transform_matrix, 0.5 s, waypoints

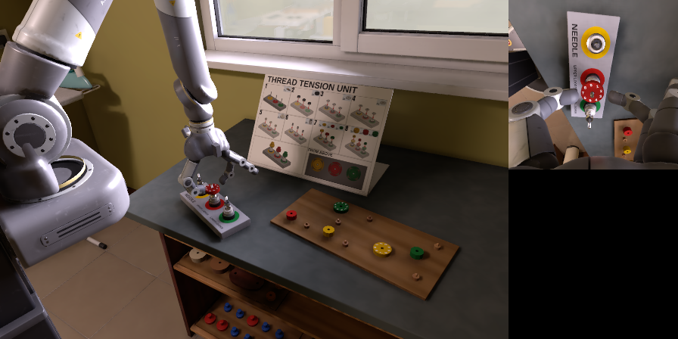R 430 73 841, 0 0 -100, 100 -9 0, 46, tips 0 -36 158, 30 124 158, 0 34 160, -30 123 158. Camera -31 -678 1406, 54 66 -51, 74 -67 -9
matrix: 0.085 0.996 0.000 0.430 0.996 -0.085 0.003 0.073 0.003 -0.001 -1.000 0.841; gripper: 0.046; thumb: 0.000 -0.036 0.158; index: 0.030 0.124 0.158; middle: 0.000 0.034 0.160; ring: -0.030 0.123 0.158

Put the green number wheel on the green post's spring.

matrix: 0.257 0.966 0.005 0.490 0.966 -0.257 0.000 0.005 0.001 0.005 -1.000 0.851; thumb: 0.000 -0.035 0.158; index: 0.030 0.124 0.157; ring: -0.030 0.125 0.157
